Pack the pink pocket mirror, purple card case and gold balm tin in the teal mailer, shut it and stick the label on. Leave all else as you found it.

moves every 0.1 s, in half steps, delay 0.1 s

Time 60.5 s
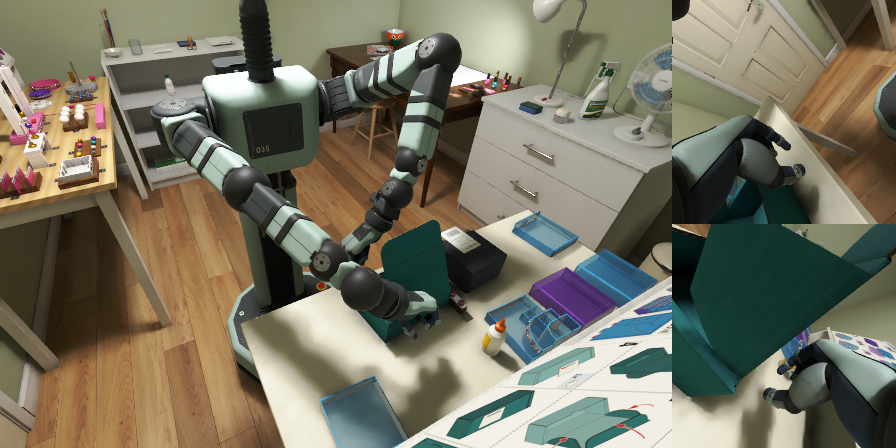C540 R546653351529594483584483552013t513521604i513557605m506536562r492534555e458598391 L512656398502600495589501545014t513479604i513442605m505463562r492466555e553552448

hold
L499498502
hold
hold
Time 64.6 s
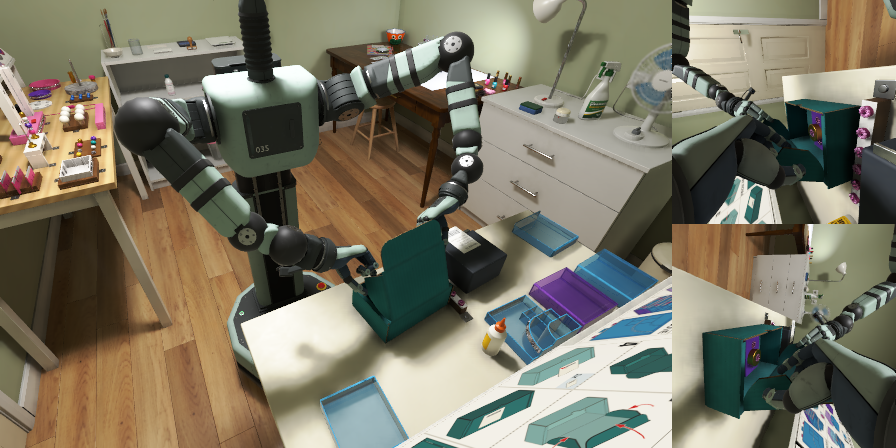C540 R520641369560573467556491582013t513521604i513558605m506536562r492534555e427562379 L556640395508573433597509522013t513479604i513444605m505463562r492466555e571558482

Rt500504500 Lt499496500i500505500
Rt500504500i500496500 Lt499496500i500505500
Rt500504500i500496500 Lt500495500i501505500
Rt500504500i500496500 Lt500495500i501506500
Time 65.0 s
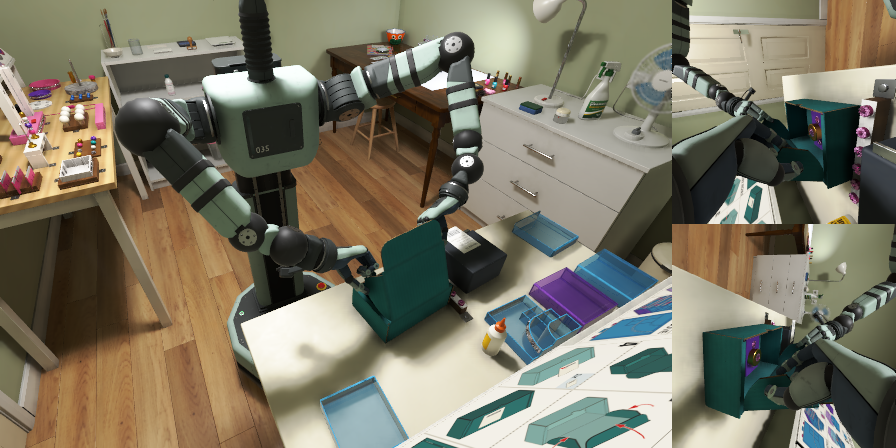C540 R521641369560573467556491582007t513525604i513554605m506536562r492534555e427562379 L556640395508573433597509522006t512475605i513450606m505463562r492466555e571558482

Rt500504500i500496500 Lt500495500i500501500
Rt499504500i500496500 L497500501t500495500
Rt499504500i500496500 Lt500495500
Rt500504500i501496500 Lt500495500
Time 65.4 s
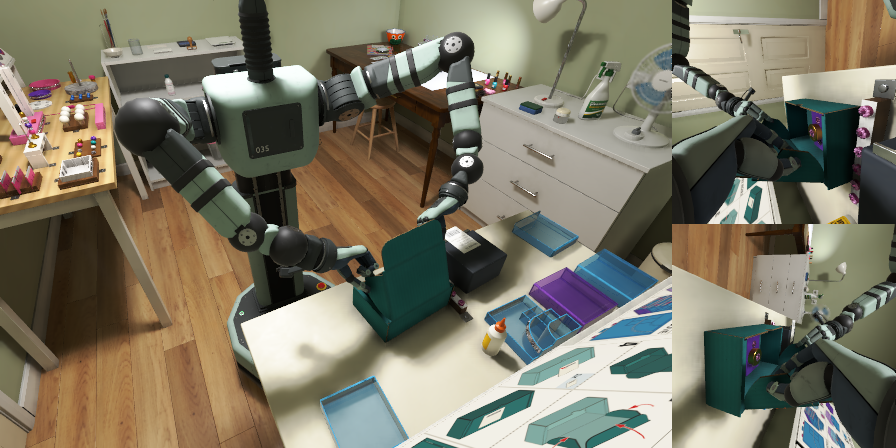C540 R521641369560573467556491582000t513530604i513549605m506536562r492534555e427562379 L556640395508573433597509522000t513469605i513451606m505463562r492466555e571559482

Rt500505500i500496500 Lt500495500
R499498502t500499500i500496500 L497496501t500496498i501506498
R504494502500502500500t500501500i500496500 L497492496t501492497i502511497m500500498r500500498
R513488502500506500500t501506498i501496498e504500502 L495486488500498500500t501488495i502514495m500500497
